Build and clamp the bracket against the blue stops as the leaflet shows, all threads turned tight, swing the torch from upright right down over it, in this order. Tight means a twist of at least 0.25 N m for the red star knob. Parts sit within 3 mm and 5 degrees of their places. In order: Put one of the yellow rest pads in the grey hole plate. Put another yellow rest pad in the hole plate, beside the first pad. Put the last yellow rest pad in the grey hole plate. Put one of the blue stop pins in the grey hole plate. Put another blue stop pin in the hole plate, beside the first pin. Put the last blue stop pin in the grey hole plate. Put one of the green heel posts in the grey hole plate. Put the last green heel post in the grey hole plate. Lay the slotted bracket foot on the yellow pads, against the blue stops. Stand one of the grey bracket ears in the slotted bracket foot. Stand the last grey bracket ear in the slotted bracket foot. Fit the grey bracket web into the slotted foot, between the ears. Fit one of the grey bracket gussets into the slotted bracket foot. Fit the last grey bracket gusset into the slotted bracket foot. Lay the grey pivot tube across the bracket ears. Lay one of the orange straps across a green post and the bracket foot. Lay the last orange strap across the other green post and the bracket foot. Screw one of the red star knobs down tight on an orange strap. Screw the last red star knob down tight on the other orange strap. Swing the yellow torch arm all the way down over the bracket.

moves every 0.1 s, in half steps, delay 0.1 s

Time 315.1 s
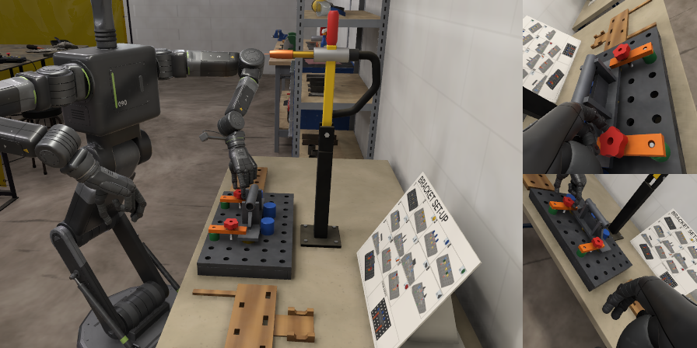C523 R419622481500600500593500536042t515518624i524575625m506575625r490540566l478539559e323561486 L483650580500600501459499591040t515489624i518411625m506456574r490460566l479461560e492563669

L481484488i499506500
L493476487i498505500
L497472492i498502500
L503476497500480500500t499497500i498504500
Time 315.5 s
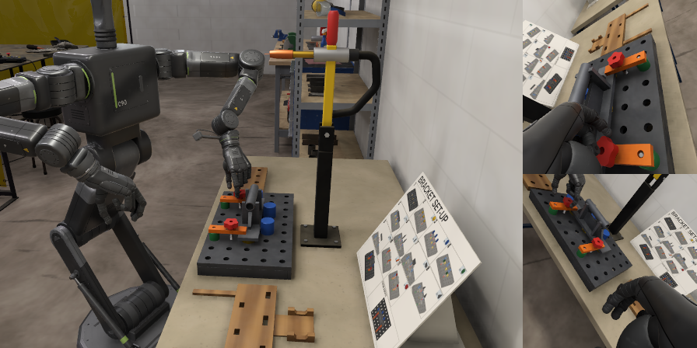C523 R419622482500600500593500536042t515518624i524575625m506575625r490540566l478539559e323561486 L479647578500600501459499591037t515489624i516418625m506456574r490460566l479461560e492563667

L510486498499446499500t500496500i499505500e501520482
L516494498499416499500e500538459
L520498497499402499500t500499500i500502500e500540439
L520498497500400500500t500495499i500506499m500500499r500500499l500500499e497538428
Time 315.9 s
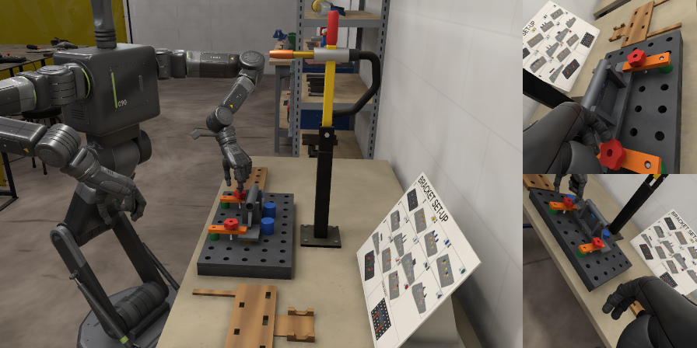C523 R419621482500600500593500536042t515518624i524575625m506575625r490540566l478539559e323561486 L480645577500600500435500576031t515486624i515422625m506456574r490460566l479461560e493566664

L520500497500400500500t500501500i500501500m500501500r499500500l500499500e492536421
L516506498501420499500t500496500i500505500m500500499r500500499l500500499
L510518501501452499500t500501500i500497500m500500501r500500501l500500501
L504524504i500498500
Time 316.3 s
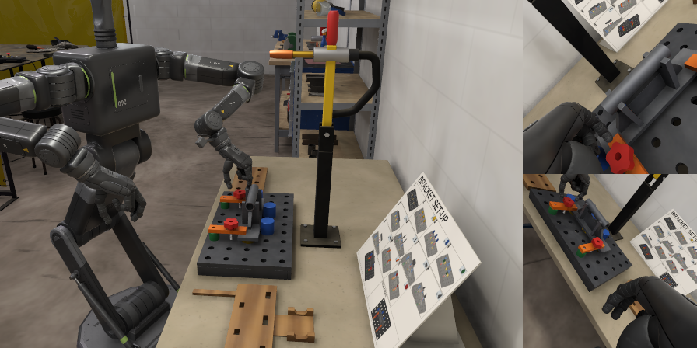C523 R419622481500600500593500536042t515518624i524575625m506575625r490540566l478539559e323561486 L484645576500600500403500524028t515484624i515425625m506457574r490460566l479461559e492572651

L502524504t500501500
L500516503
L499508501
hold
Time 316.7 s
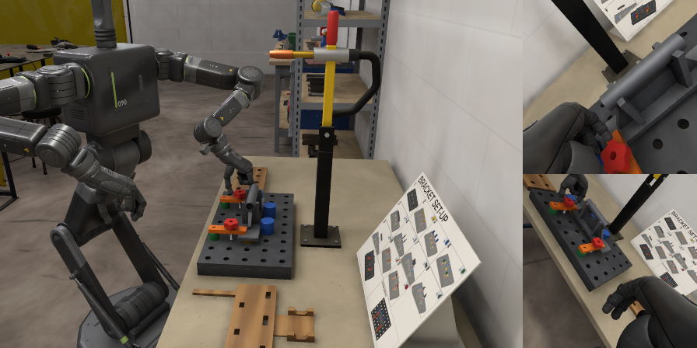C523 R419622482500600500593500536042t515518624i524575625m506575625r490540566l478539559e323561486 L485650577500600501401500517029t515484624i515423625m506456575r490460566l479461560e491576649

hold
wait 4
L499498504
hold
hold
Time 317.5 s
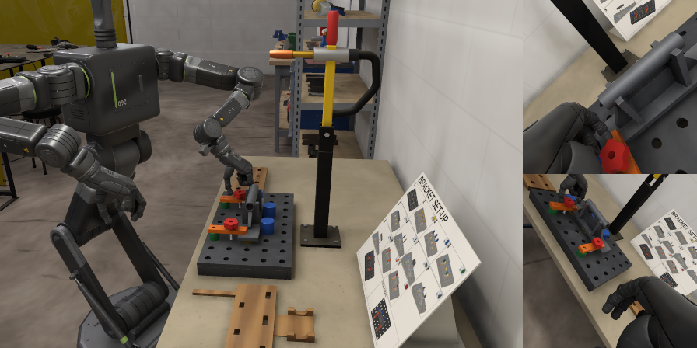C523 R419622481500600500593500536042t515518624i524575625m506575625r490540566l478539559e323561486 L484650577500600501401500517029t515484624i515423625m506456575r490460566l479461560e491576649

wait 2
L501498501497496500500
L501498501497474500500
L501500501499448501500e490520463
L500500500500432500500
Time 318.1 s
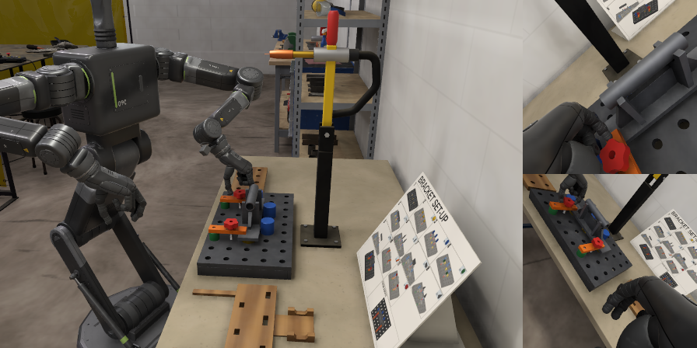C523 R419622482500600500593500536042t515518624i524575625m506575625r490540566l478539559e323561486 L485650577500600499400500508029t515484624i515423625m506456575r490460566l479461560e490578647

L499500501500432500500
L499498501501454499500
hold
hold
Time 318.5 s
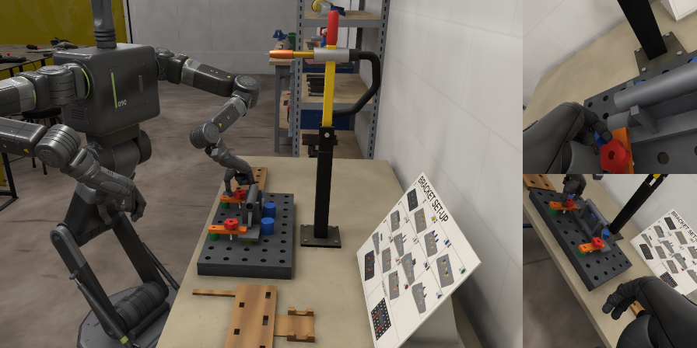C523 R419622481500600500593500536042t515518624i524575625m506575625r490540566l478539559e323561486 L484650576500600500404500471029t515484624i515423625m506456575r490460566l479461560e488582640

Lt500497500i500502500
Lt500495500i500505500
Lt500495500
Lt500496500i500504500
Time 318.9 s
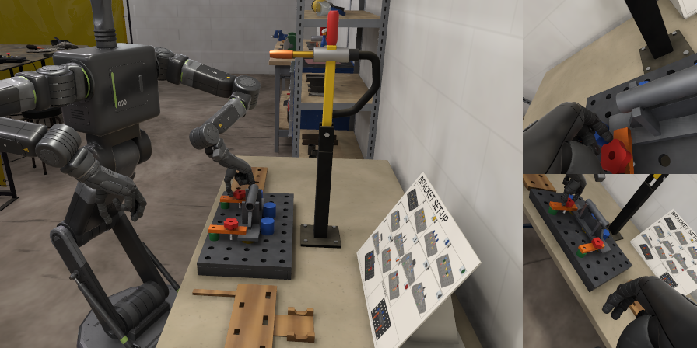C523 R419622482500600500593500536042t515518624i524575625m506575625r490540566l478539559e323561486 L485650577500600500405500470026t515482624i515424625m506456575r490460566l479461560e488582640

Lt500496500i500504500
Li500504500
Lt500501500i500504500
Lt500496499i500504499m500500499r500500499l500500499
Lt501486497i501513497m500500497r500500497l500500497
Lt502476493i503522493l501500497
L500498503499504501500t502474493i503523493m500500497r500500497
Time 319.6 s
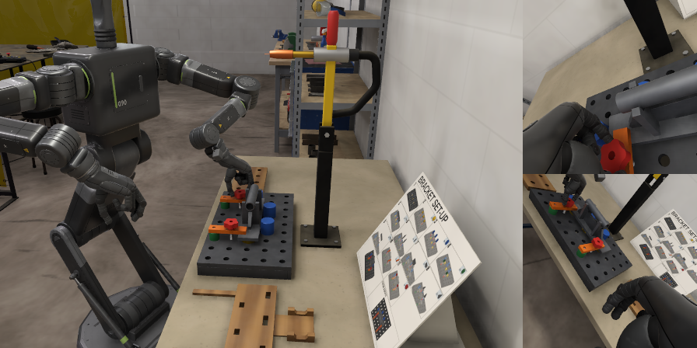C523 R419622481500600500593500536042t515518624i524575625m506575625r490540566l478539559e323561486 L485650577500600500405500470020t515478624i515430625m506456574r490460565l478461559e488582640

L500498503499524501500t502474492i503524492m500500497r500500497l501499497
L500498503500546500500m500500497r500500497e514476529
L500498503500560500500m500500497r500500497
L500498503500564500500m500500497r500500497l500500498
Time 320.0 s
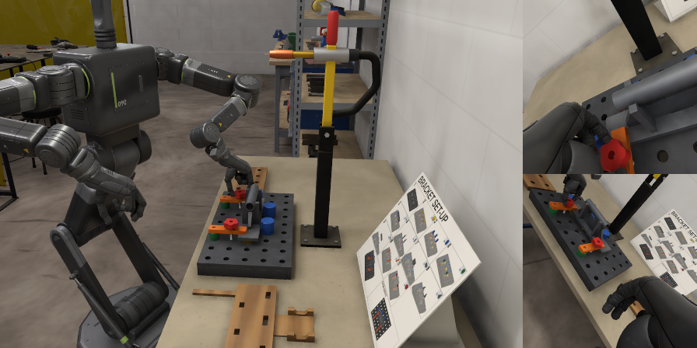C523 R419622481500600500593500536042t515518624i524575625m506575625r490540566l478539559e323561486 L484650577500600500401500488018t517476624i514431625m506456569r490460561l479460555e490579645

L500498503500566500500e514468546
L500498503499566499500t498475492m500500497r500499497l500500498
L501498501499566499500
L501498501499566501500t496476493m500500497l500499498
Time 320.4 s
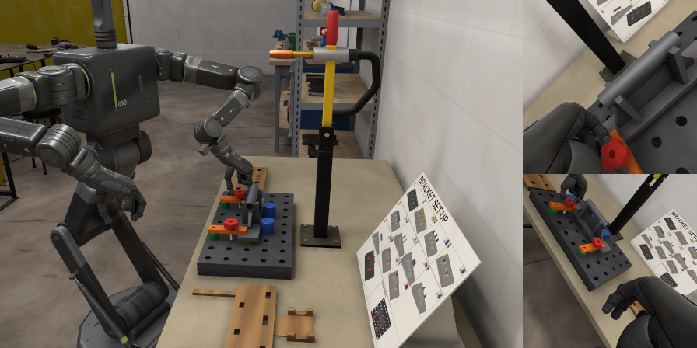C523 R419622482500600500593500536042t515518624i524575625m506575625r490540566l478539559e323561486 L485650577500600500403500525017t519476624i514431625m506456566r490460559l479460553e491575651

L501498501499566501500e506468549
L500498503499564501500t495476493m500499498r499499499
L500498503500566500500
L499498501500566500500t492476492i505525492r500499499l500499499
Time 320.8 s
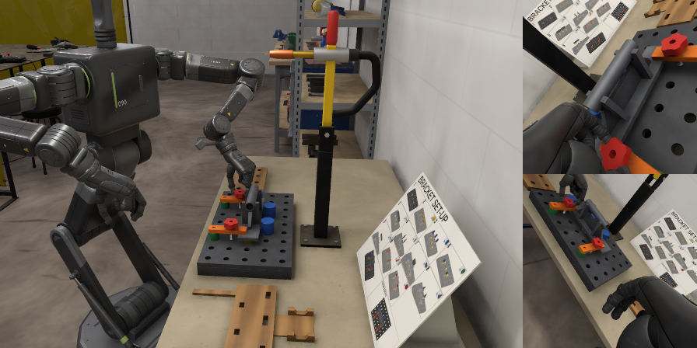C523 R419621482500600500593500536042t515518624i524575625m506575625r490540566l478539559e323561486 L485650577500600500425500566017t521475624i514430625m506456563r490459557l478459551e492569662

L500498500500568500500e502460527
L499498501497562500500t489476493r500498499
L499496501497544500500
Lt486477492i504526491
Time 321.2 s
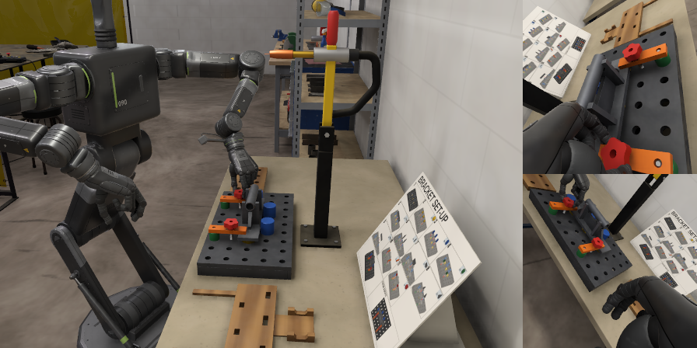C523 R419622481500600500593500536042t515518624i524575625m506575625r490540566l478539559e323561486 L484650576500600500458500591017t522474624i516430625m506455563r490457556l478458551e493563666

hold
hold
hold
L509498505500522500500
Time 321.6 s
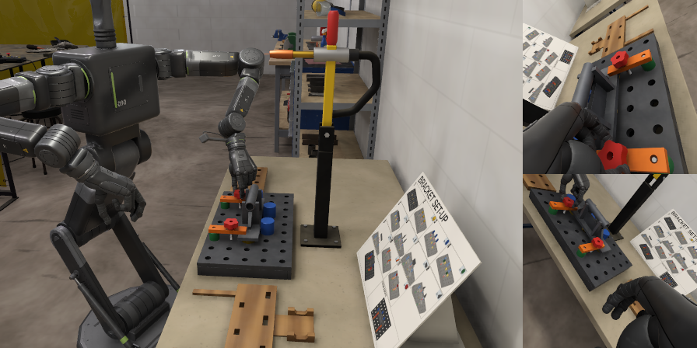C523 R419622481500600500593500536042t515518624i524575625m506575625r490540566l478539559e323561486 L484650576500600499462501593016t521474624i515430625m506455563r490457556l478458551e492562666

L511498505501542499500
L511498505501538499500t487478492i505527491
hold
hold
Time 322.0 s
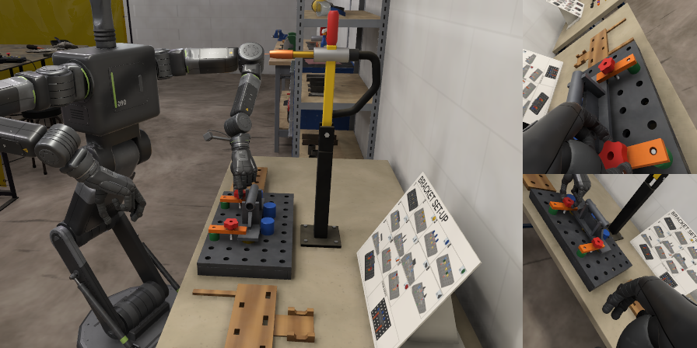C523 R419622481500600500593500536042t515518624i524575625m506575625r490540566l478539559e323561486 L484650576500600499480501598016t524474624i515431625m506455563r490457556l478458551e493557664

L509498505500502500500
hold
hold
hold
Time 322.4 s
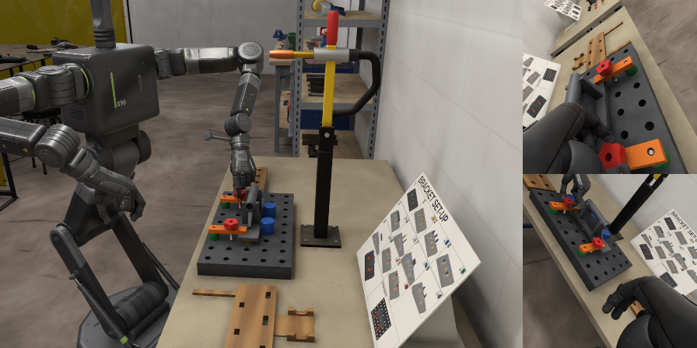C523 R419622481500600500593500536042t515518624i524575625m506575625r490540566l478539559e323561486 L483650576499600499482501598015t521473624i517432625m506455563r490457556l478458551e493557664

L514500505501524499500e500472483
Re500500500 L514500505501544499500e494436448
L517498505500540497500e493428441
L518498504501518496500e493454458
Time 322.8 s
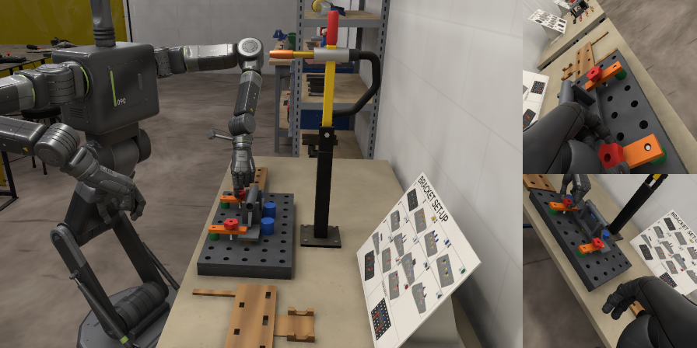C523 R419622482500600500593500537042t515518624i524575625m506575625r490540566l478539559e323561486 L483650576499600499501501600013t523472623i517433625m506455563r490457556l478458551e492550658

L518496504e497480483
hold
hold
Lt494479493i502522492
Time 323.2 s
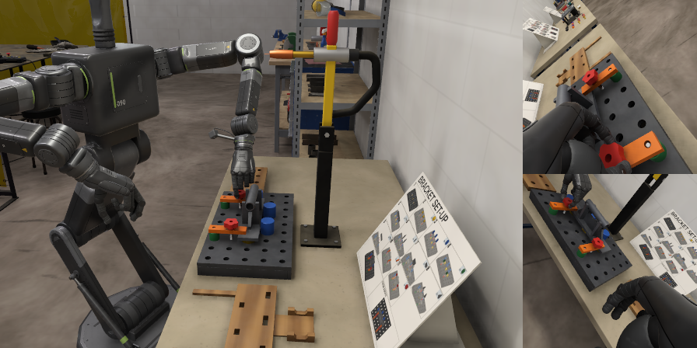C523 R419621482500600500593500536042t515518624i524575625m506575625r490540566l478539559e323561486 L483650576499600499503501600013t524472623i517433625m506455563r490457556l478458551e492549658

L504500501500500500500
hold
hold
hold
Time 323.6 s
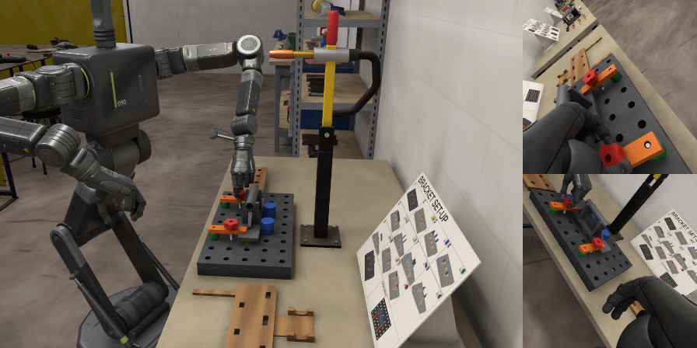C523 R419621482500600500593500537042t515518624i524575625m506575625r490540566l478539559e323561486 L483650576499600499503501600012t525471623i516433625m506455563r490457556l478458551e492550658

L500498500500500500500
hold
hold
hold
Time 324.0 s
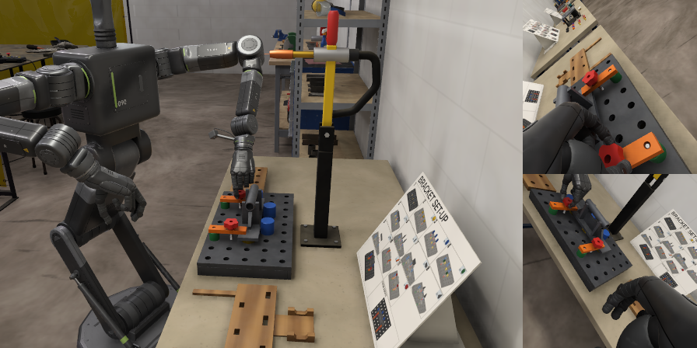C523 R419622482500600500593500536042t515518624i524575625m506575625r490540566l478539559e323561486 L483650576499600498503502600012t525472623i516433625m506455563r490457556l478458551e492550659

hold
L500498503
hold
hold
L501498501
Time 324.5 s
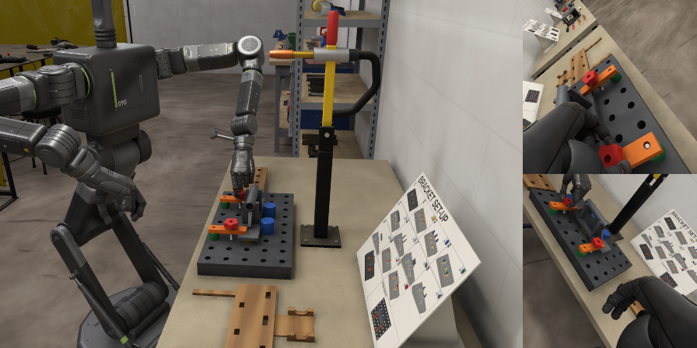C523 R419622481500600500593500536042t515518624i524575625m506575625r490540566l478539559e323561486 L483650576499600499503501600012t524471623i516433625m506455563r490457556l478458551e492551659

L504498501t495487496i502514496
L511498503501502499500t499497499i500503499
L517496505t500501500i500499500e497480486
L517496505503500497500t499501500i500499500e498488493
Lt497502500i500499500e499494499
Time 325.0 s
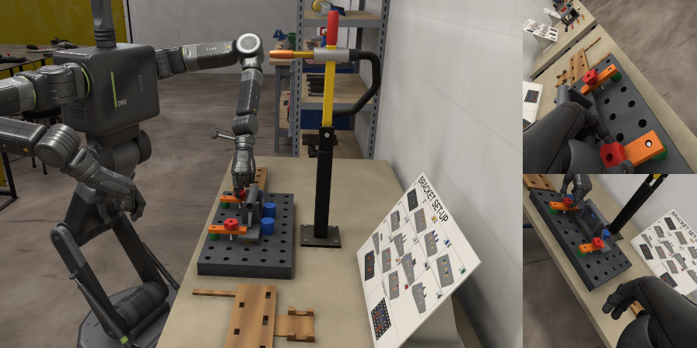C523 R419622481500600500593500536042t515518624i524575625m506575625r490540566l478539559e323561486 L484650576500600499504501600016t528474623i516430625m506455563r490457556l478458551e492548657

Lt496502500i500499500
Lt495507500i500494500m500501503r500501502l500501501
Lt491511501i499490500m500500506r500504504l501503503
Lt489512501i499490500m500500506r500501505l500501504
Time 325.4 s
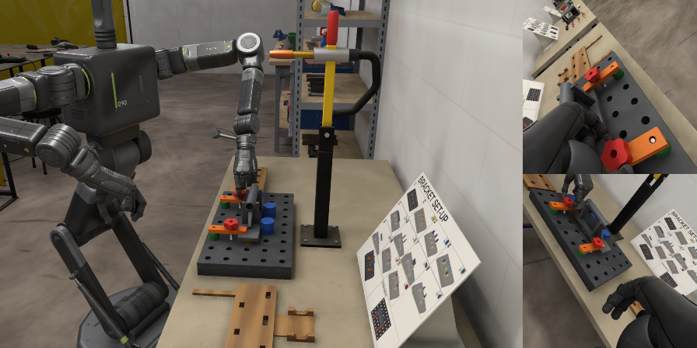C523 R419622482500600500593500536042t515518624i524575625m506575625r490540566l478539559e323561486 L485650577500600500503500600023t524479624i516426625m506456564r490457557l478459551e492548657

Lt493506500i499496500m500500506r500501503l500501503
Lt497501500m500501505r500499505l501501506
Lt500498500i500502500m500501505
hold
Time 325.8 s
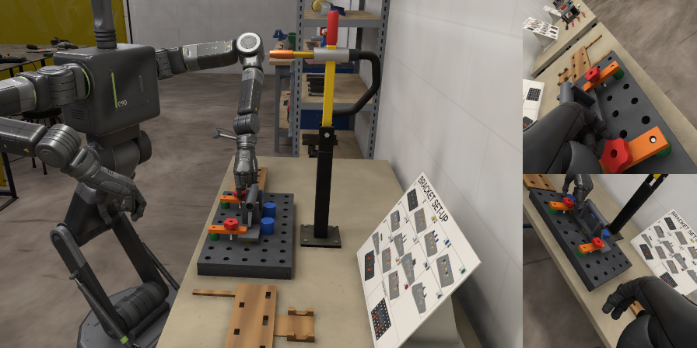C523 R419622481500600500593500536042t515518624i524575625m506575625r490540566l478539559e323561486 L485650576500600500503500600034t515487624i515420625m506456572r490459562l479461557e492548657

Lt500499500r500500502
Le502508507
hold
Lr500501501e502512507
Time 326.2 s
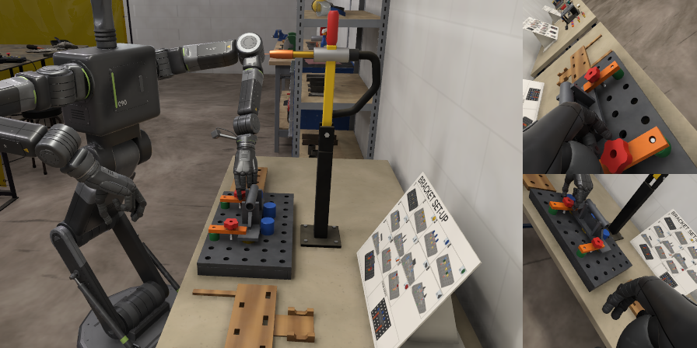C523 R419622481500600500593500536042t515518624i524575625m506575625r490540566l478539559e323561486 L485650576500600500503500600032t515486624i515420625m506457574r490459565l479461559e492548657

hold
L500492503e502510516
L500470503e499498521
L500440503e497488538
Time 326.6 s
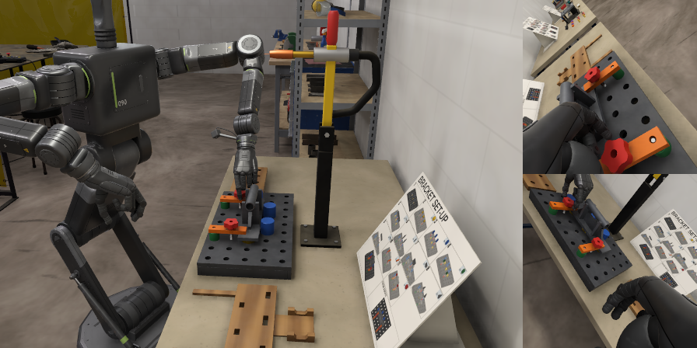C523 R419621481500600500593500536042t515518624i524575625m506575625r490540566l478539559e323561486 L485648577500600500503500600032t515486624i515420625m506457574r490460566l479461559e492550660

L501404501499498501500e495488561
L501372501497496506500e492490575
L506356503496492510500
L510354504495488514500t500503500i500498500
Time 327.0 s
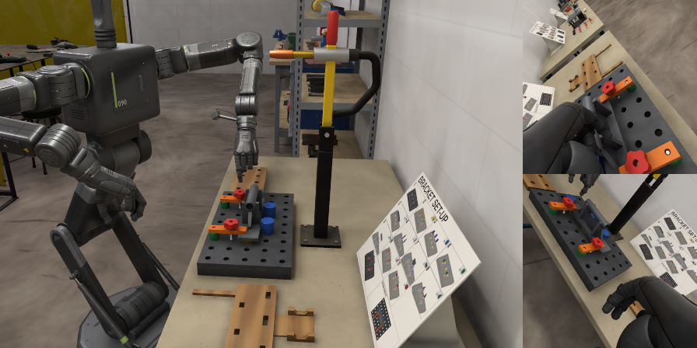C523 R419621481500600500593500536042t515518624i524575625m506575625r490540566l478539559e323561486 L485630576498600499501501600032t515486624i515420625m506457574r490460566l479461559e491548669

L514352502494480521500
L520352502492474529500e481466546
L526360502488468536500e483474542
L530368503486464541500e484482537
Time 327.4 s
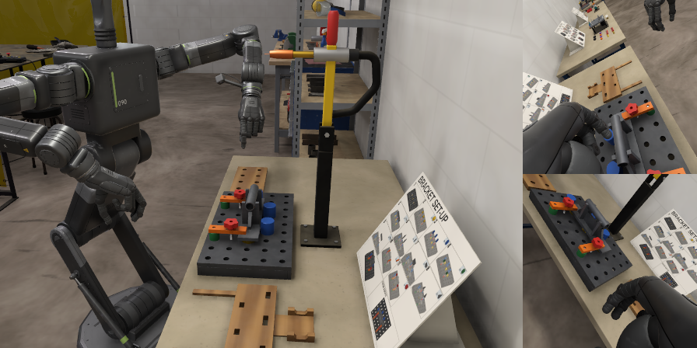C523 R419622481500600500593500536042t515518624i524575625m506575625r490540566l478539559e323561486 L488603576485599493487505599035t515488624i515419625m506457574r490460566l479461559e488542679

L531384505484460543500e485488536
L534398505483458544500e487492532
L540408502481458543500
L548410499477458542500
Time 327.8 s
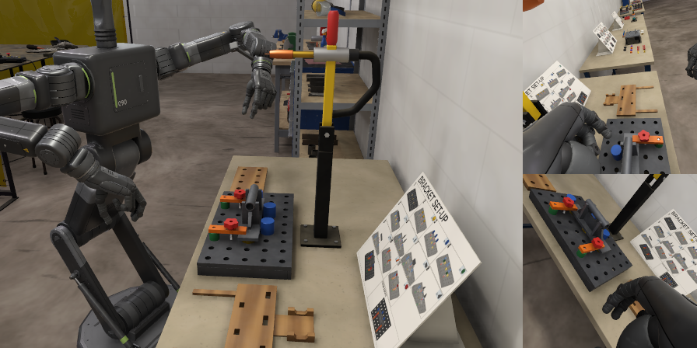C523 R419622482500600500593500536042t515518624i524575625m506575625r490540566l478539559e323561486 L494579576460588473457509590035t515488624i515419625m506457574r490460566l479461559e484539687

L558410497474460539500
L563410494471460536500
L571410492467460535500e495498511
L573410489466458534500
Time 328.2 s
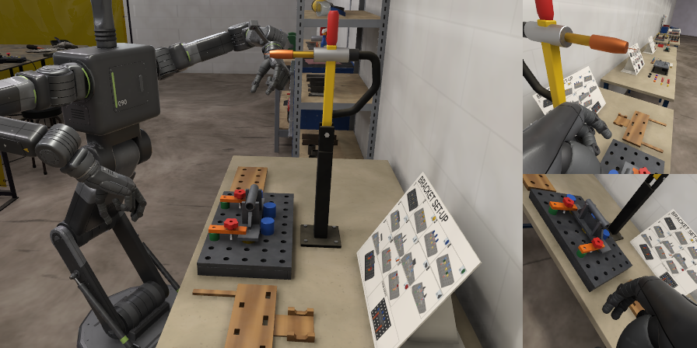C523 R419622482500600500593500536042t515518624i524575625m506575625r490540566l478539559e323561486 L505561574452569446433510573035t515488624i515419625m506457574r490460566l479461559e483539690

L577412488466458531500
L579414486464460529500
L583414485461460527500
L587414483460458525500
